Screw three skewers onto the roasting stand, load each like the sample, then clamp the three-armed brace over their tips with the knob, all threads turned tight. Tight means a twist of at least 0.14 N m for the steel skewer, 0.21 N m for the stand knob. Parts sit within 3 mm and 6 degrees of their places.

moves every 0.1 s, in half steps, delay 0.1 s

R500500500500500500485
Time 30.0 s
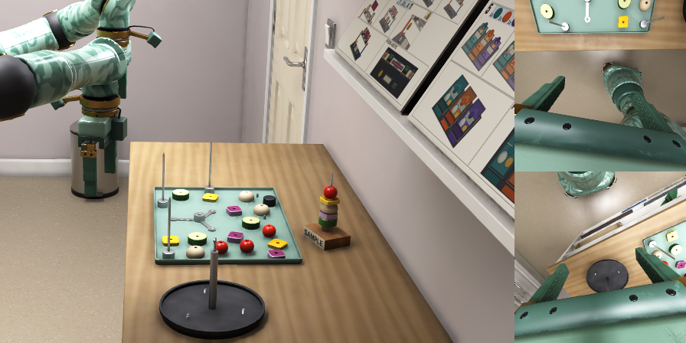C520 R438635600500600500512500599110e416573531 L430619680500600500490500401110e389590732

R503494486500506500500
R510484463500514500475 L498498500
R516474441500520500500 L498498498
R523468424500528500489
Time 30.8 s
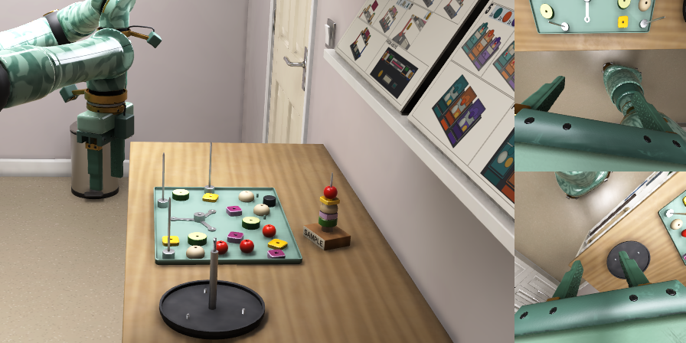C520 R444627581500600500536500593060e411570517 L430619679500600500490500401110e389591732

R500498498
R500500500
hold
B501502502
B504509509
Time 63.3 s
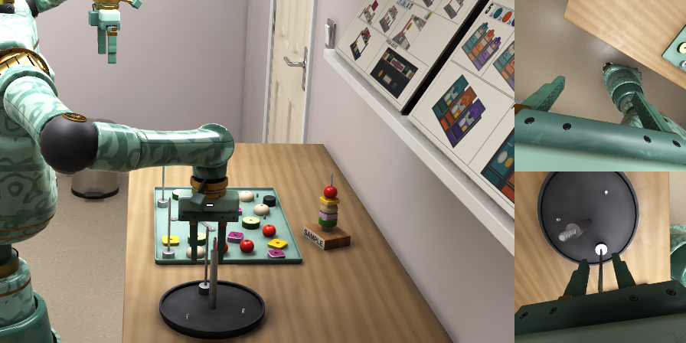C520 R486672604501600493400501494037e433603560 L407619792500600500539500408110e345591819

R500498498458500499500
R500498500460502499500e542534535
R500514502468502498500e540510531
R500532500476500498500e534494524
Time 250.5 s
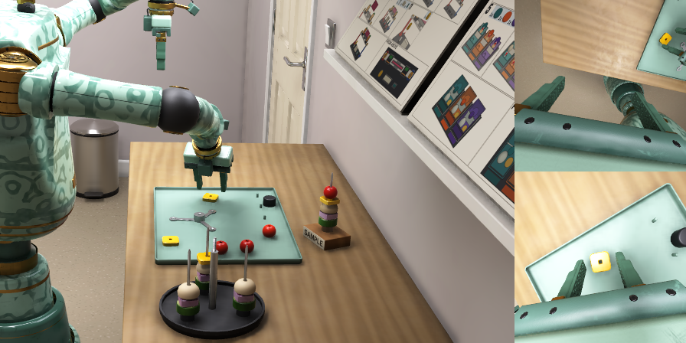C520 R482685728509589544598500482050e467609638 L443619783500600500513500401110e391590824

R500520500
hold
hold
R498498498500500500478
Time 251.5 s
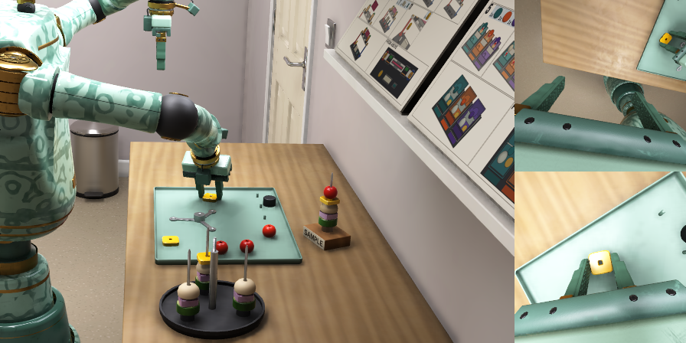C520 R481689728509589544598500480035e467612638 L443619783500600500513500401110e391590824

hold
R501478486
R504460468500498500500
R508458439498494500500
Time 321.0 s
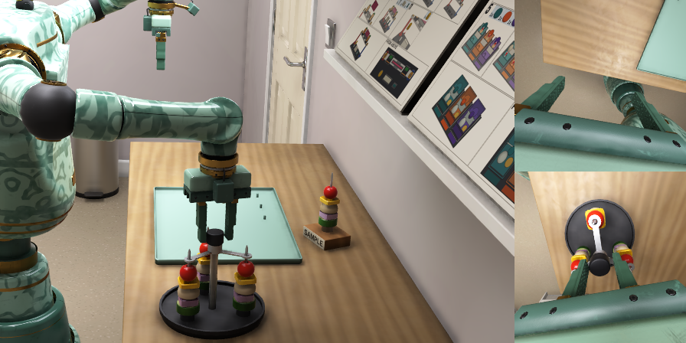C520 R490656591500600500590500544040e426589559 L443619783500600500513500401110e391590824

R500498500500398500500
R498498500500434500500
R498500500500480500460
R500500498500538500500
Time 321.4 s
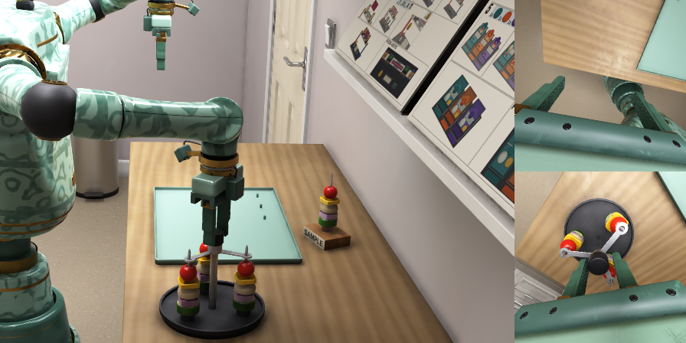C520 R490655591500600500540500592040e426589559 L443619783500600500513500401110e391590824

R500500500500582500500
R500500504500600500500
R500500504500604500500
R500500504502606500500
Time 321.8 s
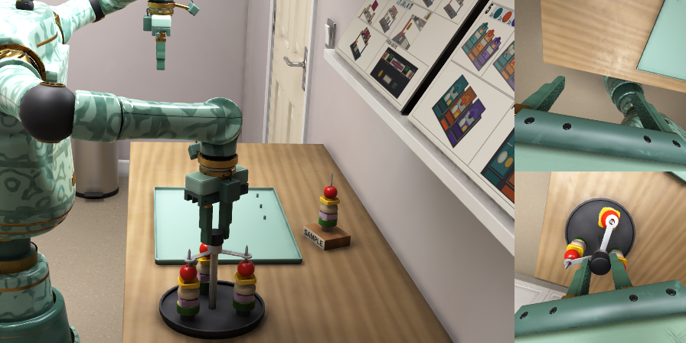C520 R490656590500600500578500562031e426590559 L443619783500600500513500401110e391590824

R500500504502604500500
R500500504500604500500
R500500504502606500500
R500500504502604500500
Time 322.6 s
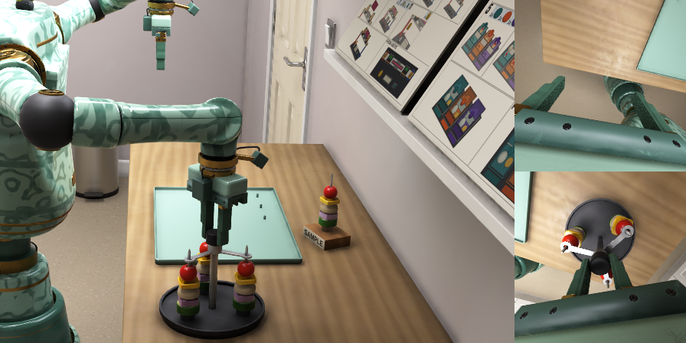C520 R490656590500600500561500421031e426593558 L443619782500600500513500401110e391590824

R500500504502604500500
R500500504502604500500
R500500504502602500500
R500500504502604500500e504486500
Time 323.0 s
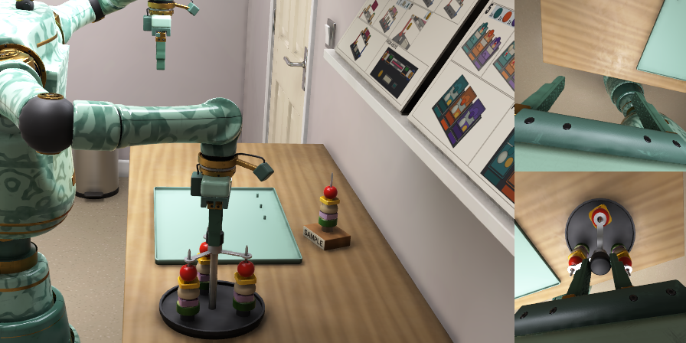C520 R490656590500600499488499401031e426594558 L443619783500600500513500401110e391590824

R500500504502606500500
R500500504502604500500
R500500504502604500500
R500500504502604500500
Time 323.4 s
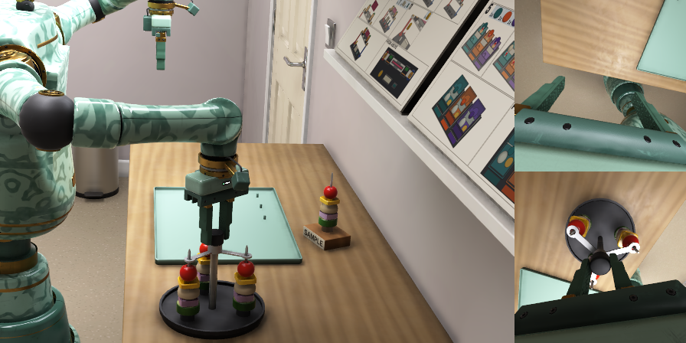C520 R490656590500600499421499439031e426593558 L443619783500600500514500401110e391590824

R500500504502602500500e500498498
R500500506502606500500
R500500506502606500500
R500500504502604500500
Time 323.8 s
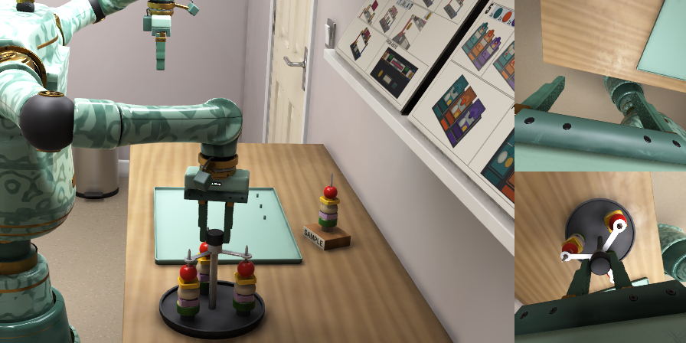C520 R490656590499600500403500523031e426594558 L443619782500600500513500401110e391590824

R500500504502604500500
R500500504500604500500
R500500504500596500500
R500500506502560500500
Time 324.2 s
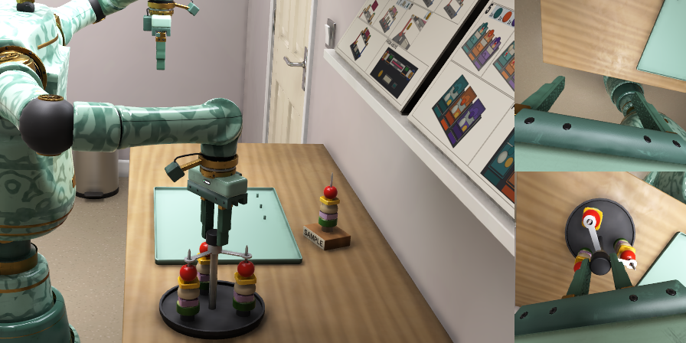C520 R490656590499600500440500580031e426595558 L443619783500600500513500401110e391590824

R500500504502522500500
hold
hold
R500498502500500500500
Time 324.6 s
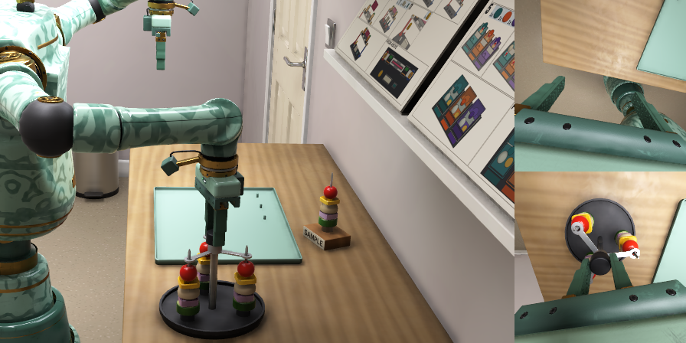C520 R490656590499600500463500593031e426595558 L443619783500600500513500401110e391590824

hold
hold
hold
R500498500
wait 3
R500500502500458498514
R500500504500414498509
R500500504500400500500
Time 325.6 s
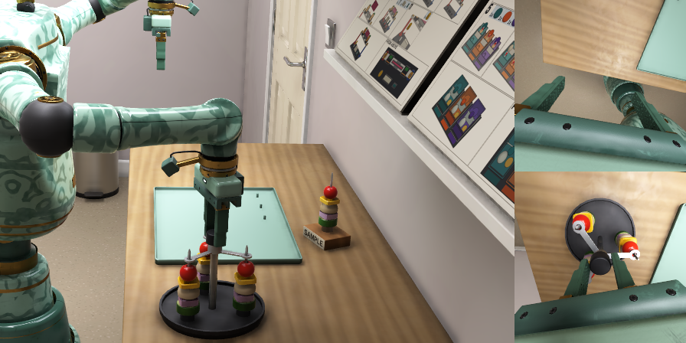C520 R490656590500600500451500587045e425595558 L443619783500600500513500401110e391590824

R500500502500398500500
R500500500500398500500
R498498500500400500500
R498498500500398500500
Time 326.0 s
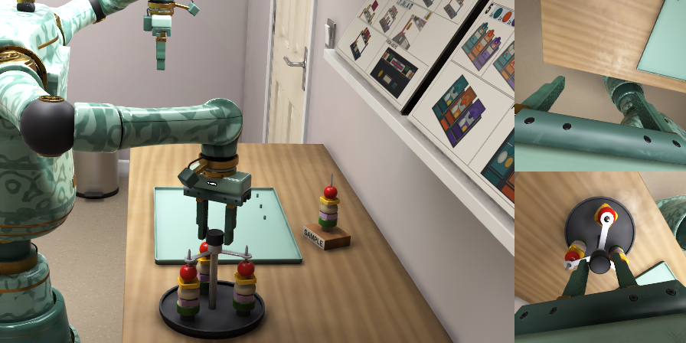C520 R490656591500600500404500528040e426595558 L443619783500600500513500401110e391590824

R500500500500398500500e498490498
R500500500500398498500
R500498500500398498500
R498498500500398500500
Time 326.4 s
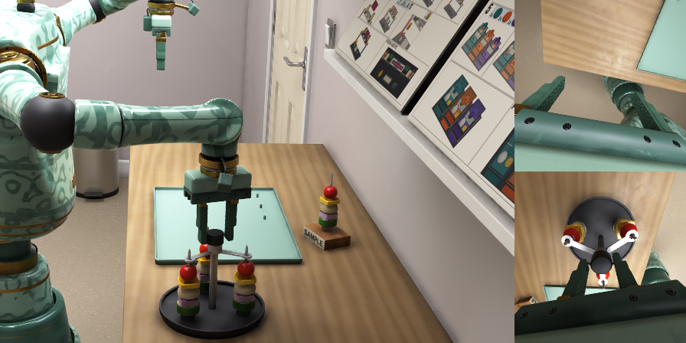C520 R490656591500600500412500452040e426594558 L443619783500600500513500401110e391590824

R498498500500398500500
R500500498500398500500
R500500498500400500500
R500500500500400498500e502490500
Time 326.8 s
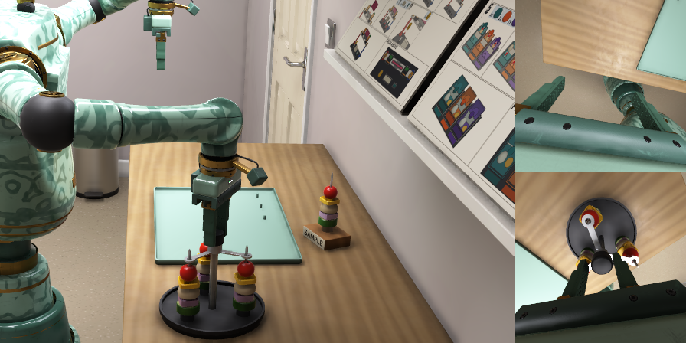C520 R490656591499600500473500404040e426593559 L443619783500600500513500401110e391590824

R500498500500398498500
R498498500500398500500
R498500500500400500500
R500500500500400500500
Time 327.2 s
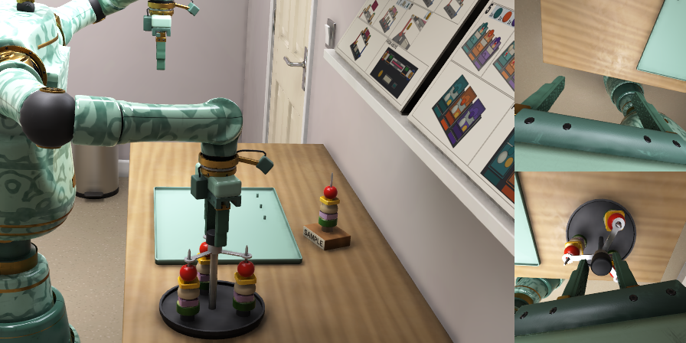C520 R490656591500600500548500413040e426592559 L443619783500600500513500401110e391590824

R500498500500398500500
R500498500500398498500
R498500500500398498500
R498500500500400500500e502490500
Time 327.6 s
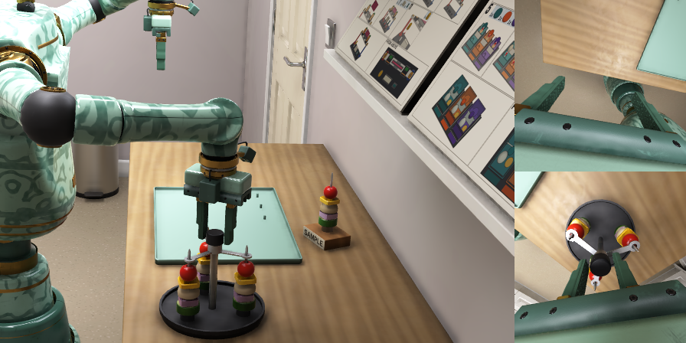C520 R490656591500600500596500472040e426591559 L443619783500600500513500401110e391590824

R500498500500398500500
R500498500500398500500
R498500500500398500500
R500500500500398500500
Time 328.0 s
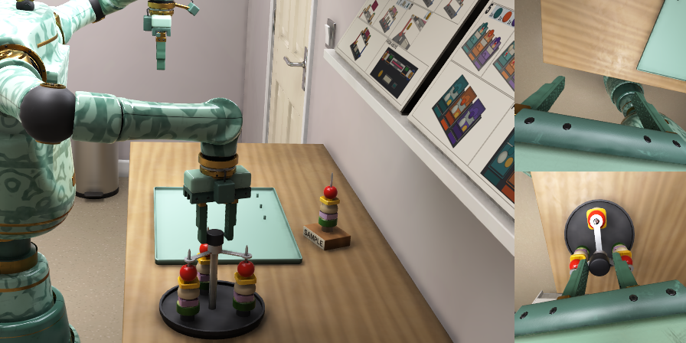C520 R490656591500600500588500548040e426590559 L443619783500600500514500401110e391590824

R500500500500406500500
R500498500500440500500
R498498500498482500460
R498500500498538500500
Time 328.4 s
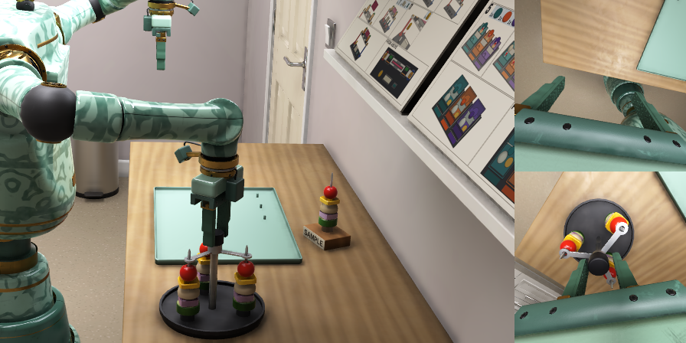C520 R490656591500600501541500591040e426590559 L443619783500600500513500401110e391590824

R500500500500582500500e500498500 Le500502500
R500500504502600500500
R500500504502604500500
R500500504500604500500
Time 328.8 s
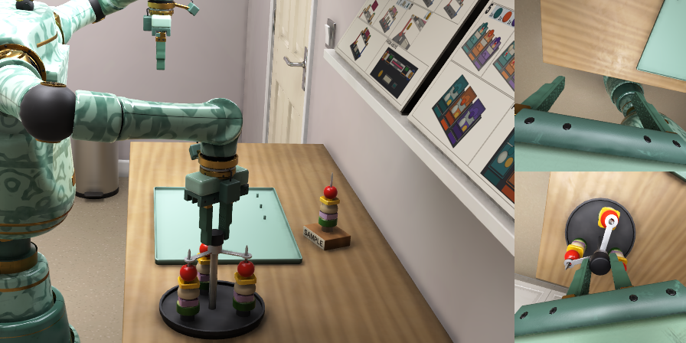C520 R490656590499600500585501553031e426590559 L443619783500600500513500401110e391590824

R500500504500604500500
R500500504500604500500
R500500504500604500500
R500500504502604500500e500500498
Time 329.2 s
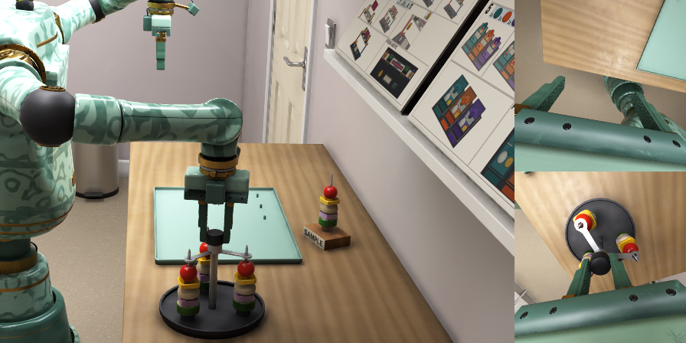C520 R490656590499600500599500487031e426591559 L443619782500600500513500401110e391590824

R500500504502602500500
R500500504500604500500
R500500504500604500500
R500500504500604500500
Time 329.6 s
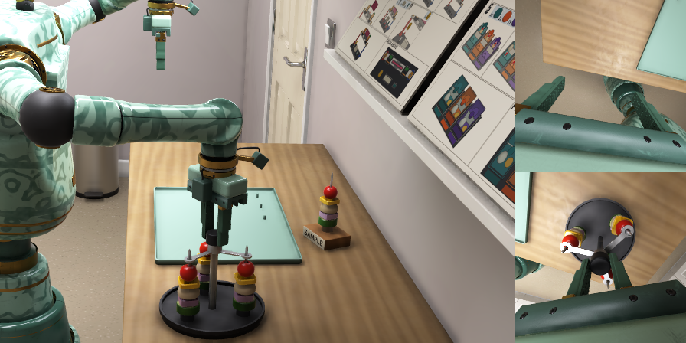C520 R490656590500600500560500420031e426592559 L443619782500600500513500401110e391590824

R500500504500604500500
R500500504500604500500
R500500504500604500500e502500500
R500500504500604500500
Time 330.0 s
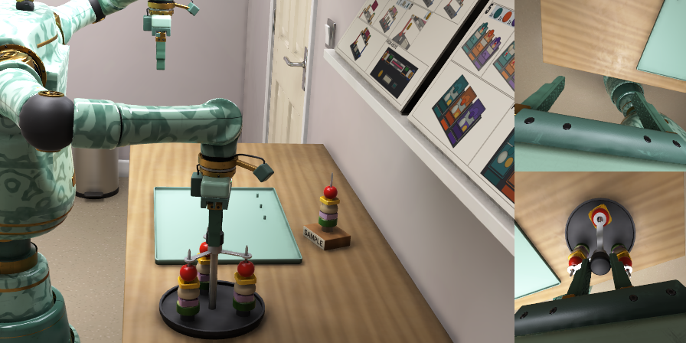C520 R490656590500600500487500401031e426593558 L443619782500600500513500401110e391590824

R500500504500604500500
R500500504502604500500
R500500504502602500500
R500500504502604500500
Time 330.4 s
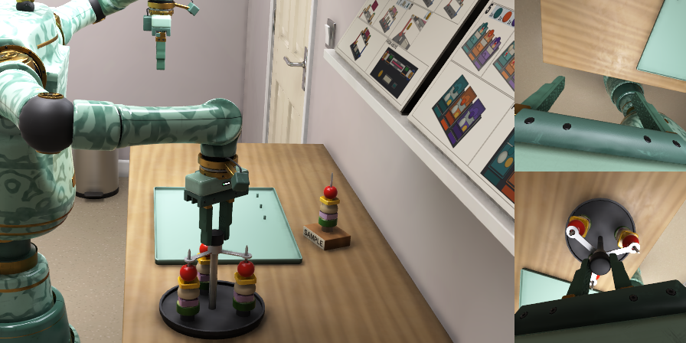C520 R490656590500600500420500440031e426594558 L443619782500600500513500401110e391590824

R500500504502604500500e502498500
R500500504502604500500
R500500504502604500500
R500500504502604500500
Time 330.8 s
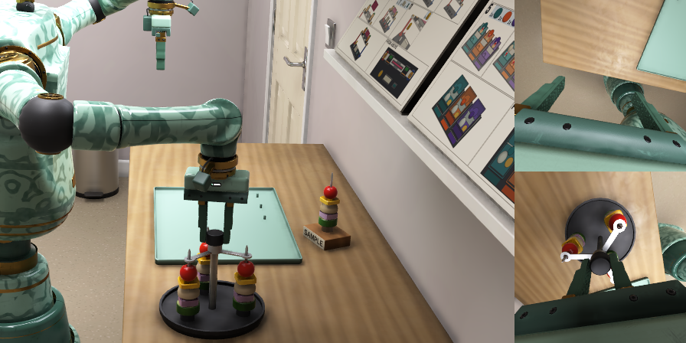C520 R490656590500600500401500514031e426594558 L443619783500600500513500401110e391591824

R500500504502604500500
R500500504502604500500
R500500504502598500500
R500500504502558500500
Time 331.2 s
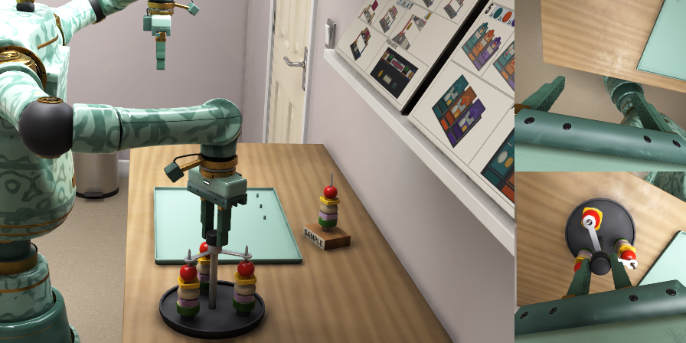C520 R490656590500600499441500581031e425595558 L443619783500600500513500401110e391591824

R500500504502520500500
hold
hold
R500500500500500500500
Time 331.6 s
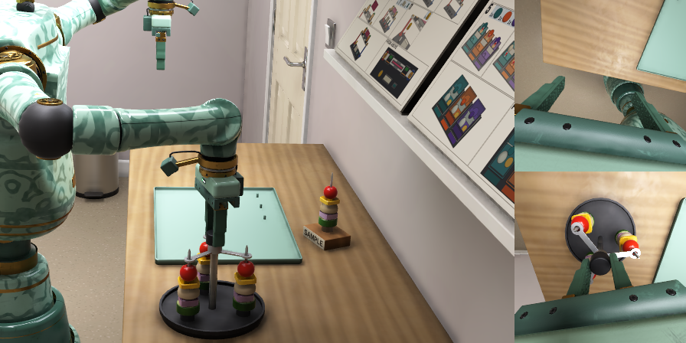C520 R490656590500600499463501593031e425596558 L443619783500600500513500401110e391591824

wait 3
R500500504502456500515
R500500506502414500509
R500500504500400500500
R500498500500398500500
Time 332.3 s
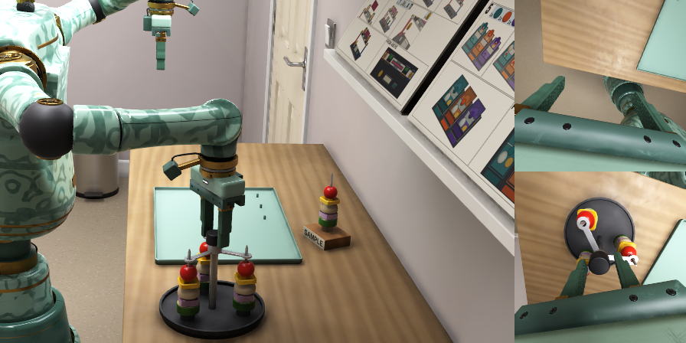C520 R490656591500600500429500570040e426596558 L443619783500600500513500401110e391591824

R500498498500396500500
R500500500500398498500
R500500500500398498500
R498498500500400500500e500492500
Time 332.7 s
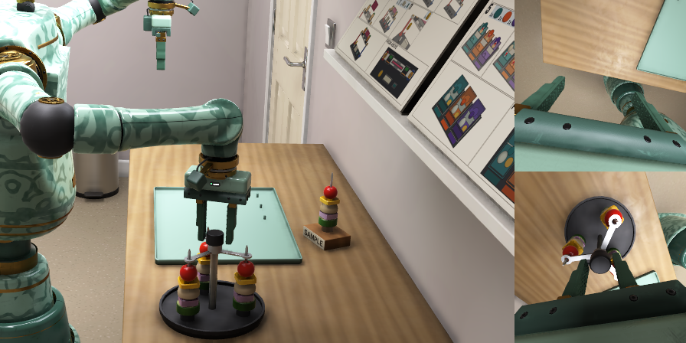C520 R490656591500600500400500508040e426596558 L443619783500600500513500401110e391591824

R498498500500400500500
R500500500500398498500
R500500500500398498500
R498500498500398500500
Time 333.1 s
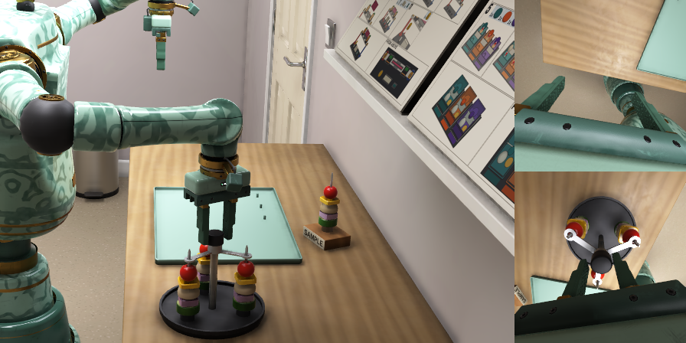C520 R490656591500600500424500436040e426594558 L443619783500600500513500401110e391590824

R498500498500398500500e502490500
R500498500500400498500
R500498502500400498500
R498500500500400500500
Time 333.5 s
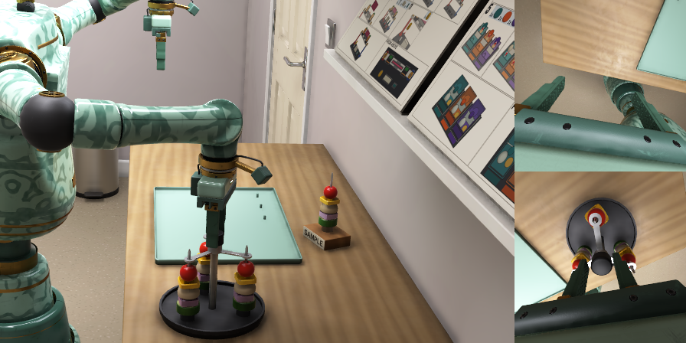C520 R490656591500600500492500400040e426593558 L443619783500600500513500401110e391591824

R500498500500398500500
R500498500500398500500
R500500500500400498500
R500500498500400498500
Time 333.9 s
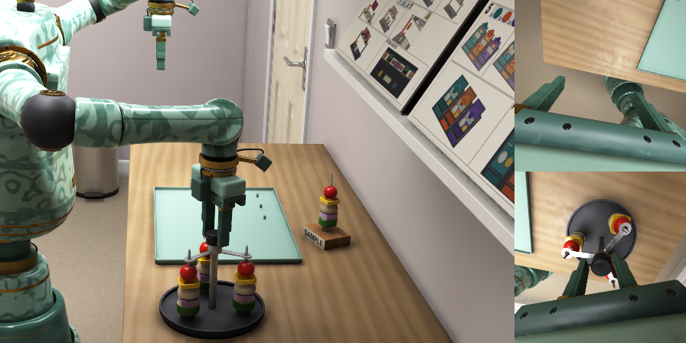C520 R490656591499600500565501424040e426593559 L443619783500600500513500401110e391590824

R498498498500398500500e500490498
R498498500500398500500
R500498502500398500500
R500500500500398500500
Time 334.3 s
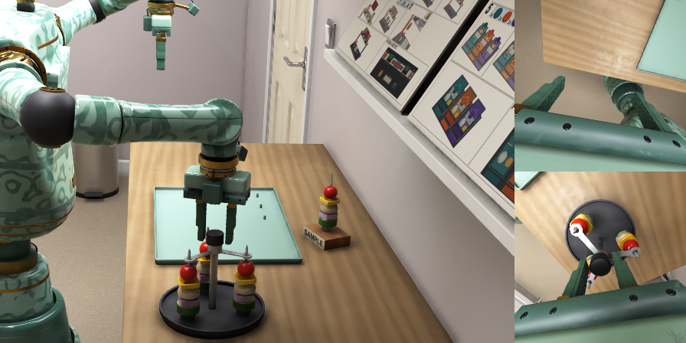C520 R490656591500600500600500491040e426591559 L443619783500600500513500401110e391591824

R500500498500398500500
R498500498500398498500
R498498500500400498500
R500498500500406500500e502492500
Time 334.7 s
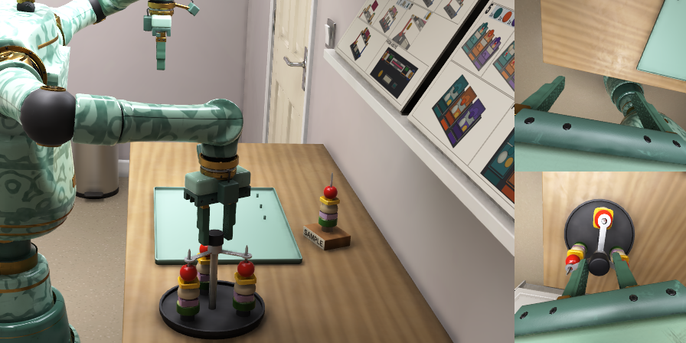C520 R490656591500600500576500565040e426591559 L443619783500600500513500401110e391591824

R500500500498438500500
R500500500498482500460
R498500502500538500500
R500498500502582500500
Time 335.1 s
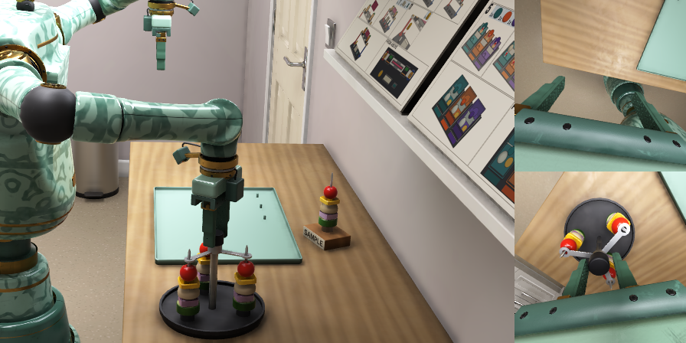C520 R490656591500600500540500591038e426590559 L443619783500600500514500401110e391590824

R500498504502600500500
R500498504500604500500
R500498504502606500500e502500500
R500498504502604500500
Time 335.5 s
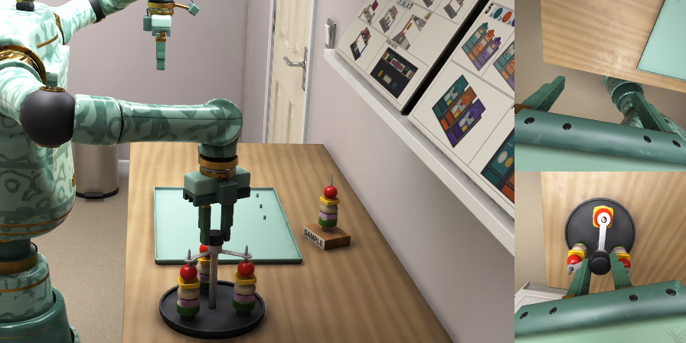C520 R490656590500600499589501545031e426591559 L443619782500600500513500401110e391590824

R500498504502604500500
R500498506502604500500
R500498506502604500500
R500498506502604500500
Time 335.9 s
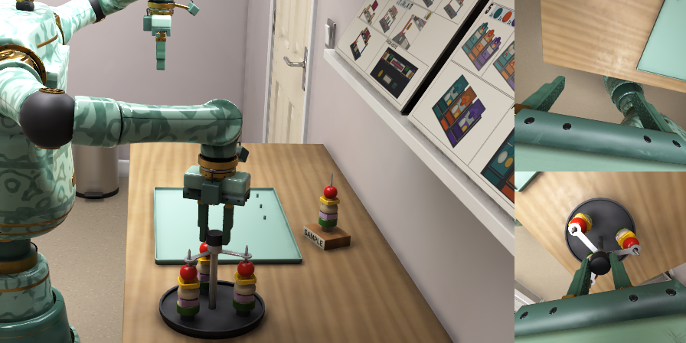C520 R490656590500600500595500468031e426592559 L443619782500600500513500401110e391590824

R500498506500604500500
R502498506502604500500e500498498
R502498506502604500500
R502498504500604500500
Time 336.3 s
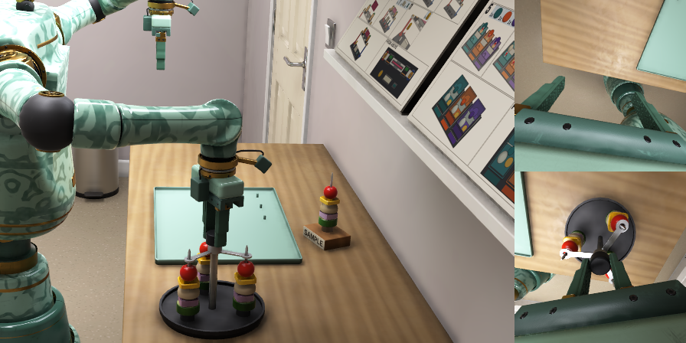C520 R490656590500600500544500410031e426593559 L443619782500600500513500401110e391590824

R502498504500604500500
R502500504502604500500
R502500504502604500500
R502500504500604500500
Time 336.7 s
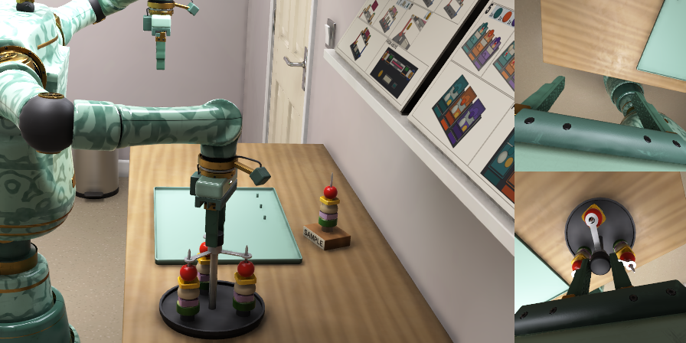C520 R490656590499600500468500405031e426594558 L443619783500600500513500401110e391591824

R502500504500604500500
R502500504502604500500e498498498
R502500504500604500500
R500500504500602500500
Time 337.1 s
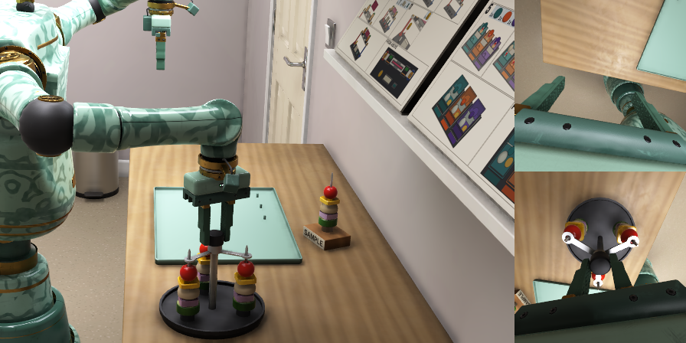C520 R490656590500600500410500457031e426594558 L443619783500600500513500401110e391591824

R500500504500602500500
R500500504502604500500
R500500504502604500500
R500500504500604500500
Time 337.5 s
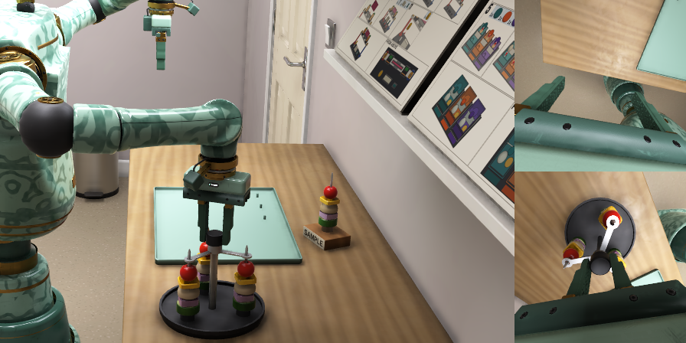C520 R490656590500600500406500533031e426596558 L443619783500600500513500401110e391591824

R500500504500602500500
R500500504502598500500e504498502
R500500504502560500500
R500500504502520500500
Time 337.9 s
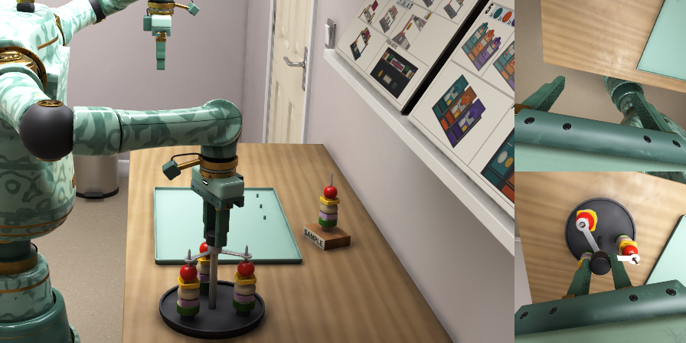C520 R490656590500600500455500589031e426596558 L443619782500600500513500401110e391591824

hold
hold
R500500500500500500500
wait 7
R500500502502456500515
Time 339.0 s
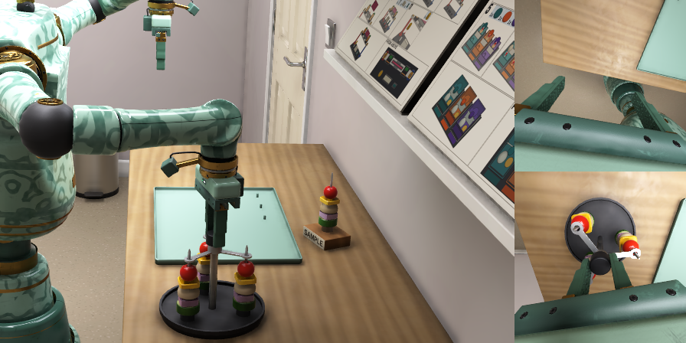C520 R490656590500600500463500593031e426596558 L443619783500600500513500401110e391591824

R500500504502410500509
R500500504500394500500
R500498500500394500500
R498498500500394500500
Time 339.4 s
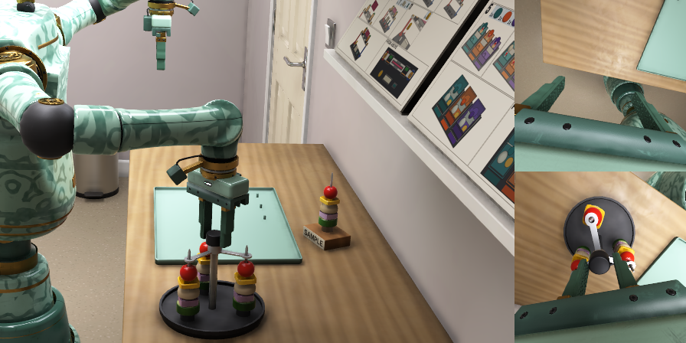C520 R490656591500600500420500560040e426596558 L443619783500600500513500401110e391591824

R498498500500392498500
R500500500500392498500
R500500498500392498500e498490498
R500498500500394500500
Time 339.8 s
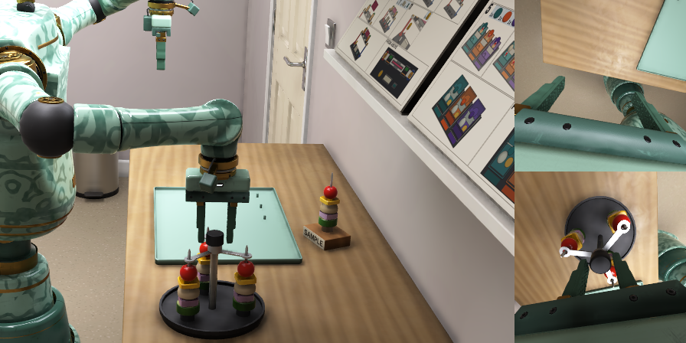C520 R490656591500600500402500482040e426595558 L443619783500600500513500401110e391591824

R498498500500392500500
R498500500500394498500
R498500500500394498500
R500498500500394500500
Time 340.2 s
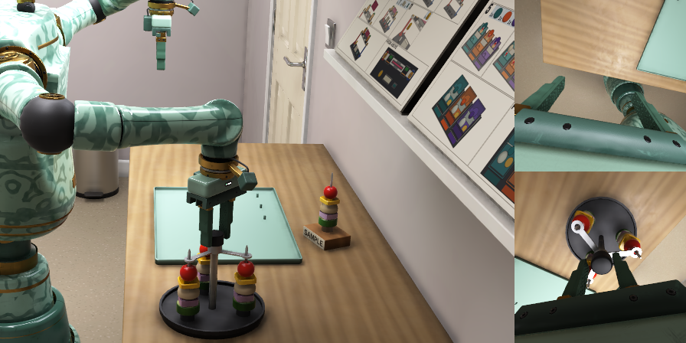C520 R490656591500600500446500416040e426594558 L443619783500600500513500401110e391591824

R500498500500394500500
R500500500500394498500e502490500
R500500500500392498500
R498498498500394500500
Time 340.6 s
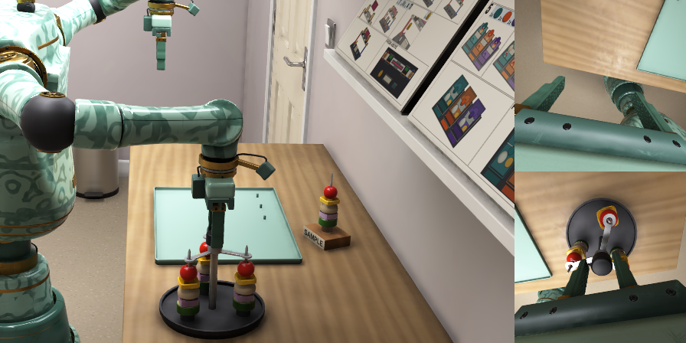C520 R490656591500600500535500406040e426592559 L443619783500600500513500401110e391591824

R498498498500394500500
R500498500500394498500
R500500500500392498500
R500500500500392500500
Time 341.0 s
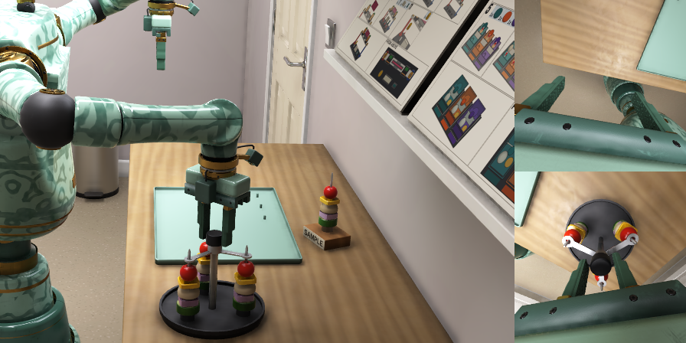C520 R490656591500600500588500453040e426592559 L443619783500600500513500401110e391591824

R498500500500402500500
R498500500500438500500
R500498500500480500483
R500498500500534500500e504492500
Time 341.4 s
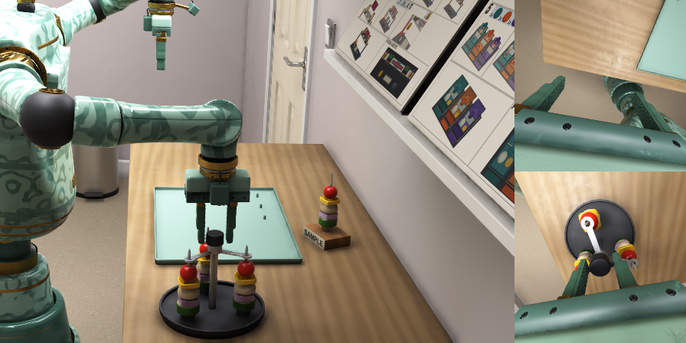C520 R490656591500600500598500520035e426592559 L443619783500600500513500401110e391591824

R502498500500578500500
R500498500500596500500
R500498500500600500500
R500498500500598500500
